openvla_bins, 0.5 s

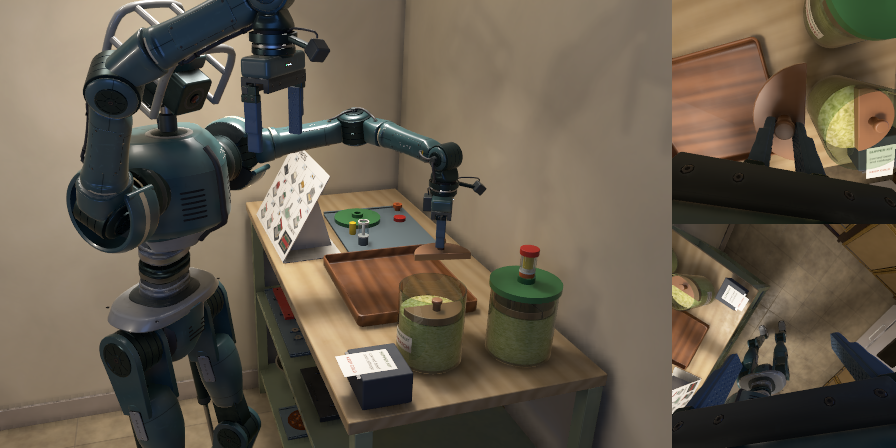R -91 -136 991, 0 93 38, -43 34 -84, 110. L 252 39 1569, 0 93 38, -20 37 -91, 23. Base. Camera 1721, 0 -93 -38

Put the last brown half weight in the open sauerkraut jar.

128 128 128 128 128 128 255 98 146 71 127 92 113 32 128 128 128
